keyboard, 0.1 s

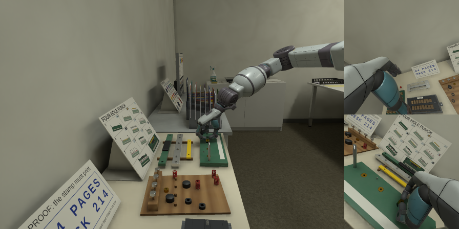R 166 442 1081, 0 100 -5, -100 -1 -6, 3, tips 24 40 133, 27 72 135, 9 55 79. L 110 -110 402, 0 100 0, 98 0 20, 119, tips 22 14 152, 30 -130 154, 6 -130 154. Camera 479, -1 26 96, 100 4 0

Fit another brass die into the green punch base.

R> f2 k3 x3
